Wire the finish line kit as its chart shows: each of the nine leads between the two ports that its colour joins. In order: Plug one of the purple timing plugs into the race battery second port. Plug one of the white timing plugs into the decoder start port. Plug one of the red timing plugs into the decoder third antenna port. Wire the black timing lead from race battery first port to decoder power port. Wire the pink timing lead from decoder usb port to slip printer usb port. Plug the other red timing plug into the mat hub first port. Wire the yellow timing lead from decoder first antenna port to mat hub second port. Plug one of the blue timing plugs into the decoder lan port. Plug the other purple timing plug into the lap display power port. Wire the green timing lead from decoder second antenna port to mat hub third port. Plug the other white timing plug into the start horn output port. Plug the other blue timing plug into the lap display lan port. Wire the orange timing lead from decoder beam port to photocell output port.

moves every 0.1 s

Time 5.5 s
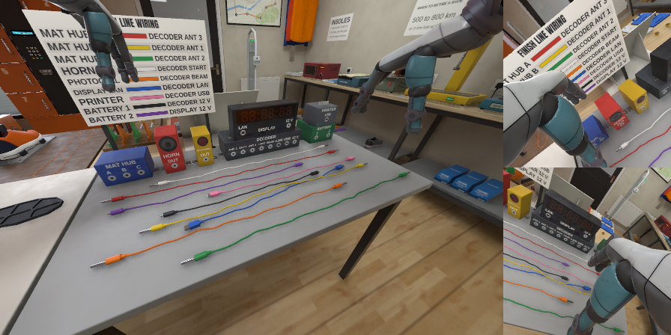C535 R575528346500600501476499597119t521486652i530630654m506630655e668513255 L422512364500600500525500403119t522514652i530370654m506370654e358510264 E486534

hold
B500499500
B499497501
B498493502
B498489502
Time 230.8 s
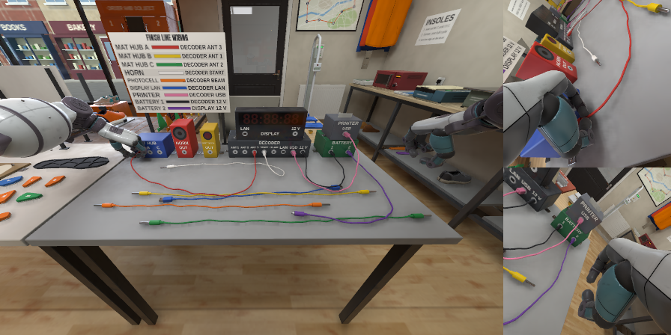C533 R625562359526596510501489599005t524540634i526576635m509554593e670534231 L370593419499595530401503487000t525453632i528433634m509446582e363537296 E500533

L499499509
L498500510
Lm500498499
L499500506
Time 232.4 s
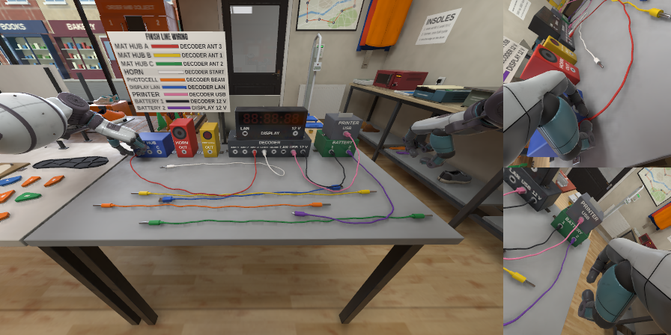C533 R625562359526596510500489599005t524540634i526576635m509554593e670534230 L370589418499595531401503486003t524458633i527425635m509445590e361534293 E500533

L499476498509500500500t500503500i500498500e482493478
L499479495512500500500e476495473
L499477493514499499500
L500479492513499499500
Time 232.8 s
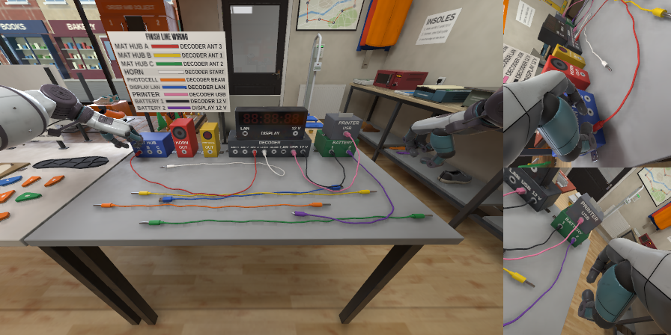C533 R625562359525596510500489599005t524540634i526576635m509554593e671534230 L370579418498589546401505486007t524461633i527423636m509445593e352531283 E500533

L500487494508500499500
hold
hold
R500501501
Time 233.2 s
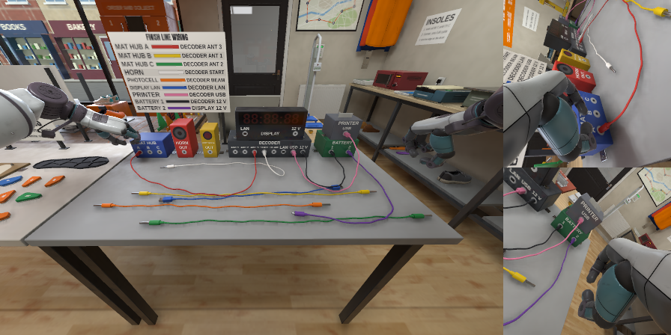C533 R625562359526596510500489599005t524540634i526576635m509554593e670534230 L370575416499585552401507486007t524461633i527423636m509445593e349532278 E500533

hold
hold
R498501500i500501500 L504498490
R497504500 L507497480500499500500
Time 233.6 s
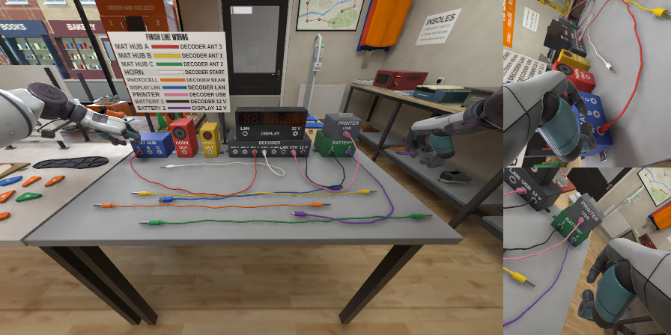C533 R625562359526596510501489599006t524539634i526577635m509554593e670534230 L370575415499585552401507487007t524461633i527423636m509445593e348532276 E500533

R495505500500500499500 L508495473500494500500
R494504500 L510494469500489499500e478495462
R492505500500500499500 L512495469499485498500e479494460
R491506501500500499500 L513496471499483498500e484495463
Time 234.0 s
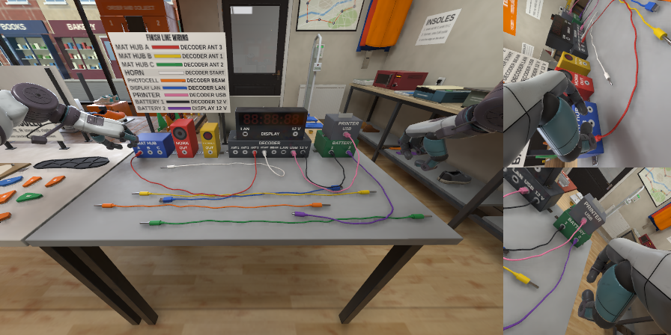C533 R623564359527596510500489599006t524539634i526577635m509554593e670534232 L374573403492586551404507472007t524461633i527423636m509445593e339530262 E500533

R490508501499500498500 L514498473499482498500e486497466
R489507502 L514497474499482497500e489496471
R488507501500501498500 L514498475498482497500
R487507501500501498500 L515497476499482498500
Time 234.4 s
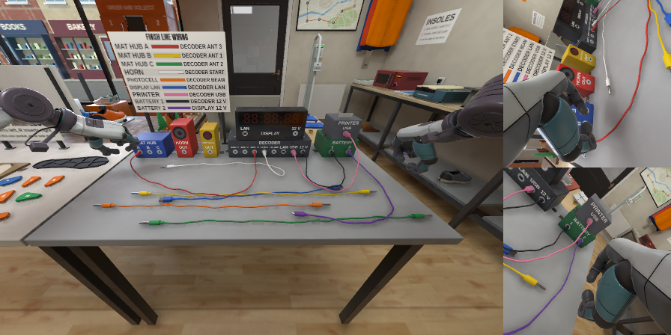C533 R618567359529595509501490599006t524539634i526577635m509554593e670533235 L379572392482587546415510448007t524461633i527423636m509445593e334528248 E500533

R485507502500500497500 L516498477499483498500
R484508502 L515500478499482498500
R484509502499500498500 L516500480499482498500
R485510501499500498500 L516500480499482498500
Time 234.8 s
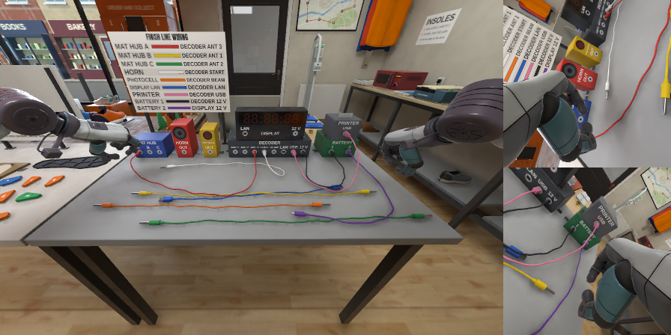C533 R612570360532594509500490600006t524539634i526577635m508554593e668533240 L386572382473588539432511428007t524461633i527423636m509445593e332529242 E500533

R487511501500500498500 L516501481499482498500
R489512501500500498500 L515502482498482498500
R491513501500500498500 L515503483498482498500
R493513501500500498500 L514505484499482498500
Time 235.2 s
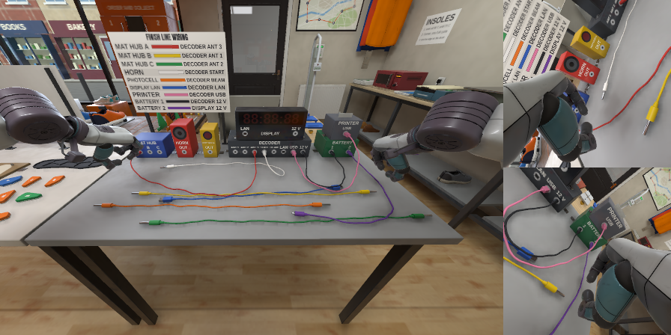C533 R607575360535593509500491600006t524539634i526577635m508554593e667533245 L392573374467590529454511412007t524461633i527423636m509445593e332529242 E500533

R494512500 L513508484499481498500
R495511500499500499500 L512509484499481498500
R496510500499500499500 L512510485498482499500
R496509501 L511512486498482499500
